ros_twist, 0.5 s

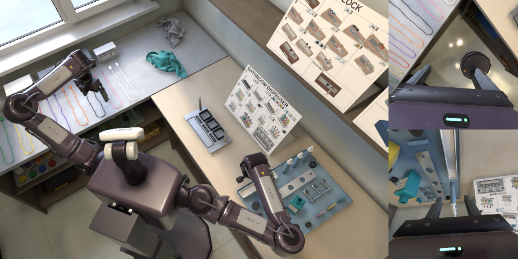R 374 -424 965, 44 -37 -82, 65 76 1, 54. L 397 443 1153, 0 0 -100, 0 -100 0, 110. Base. Camera -190 -356 2190, 46 23 -86, 35 -93 -6

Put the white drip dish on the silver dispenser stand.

right_twist: {linear: {x: -0.001, y: -0.001, z: -0.020}, angular: {x: 0.00, y: 0.00, z: 0.00}}
right_gripper: {position: 0.054}
left_twist: {linear: {x: 0.001, y: 0.000, z: 0.000}, angular: {x: 0.00, y: 0.00, z: 0.00}}
left_gripper: {position: 0.110}
cmd_vel: {linear: {x: 0.000, y: 0.000}, angular: {z: 0.000}}
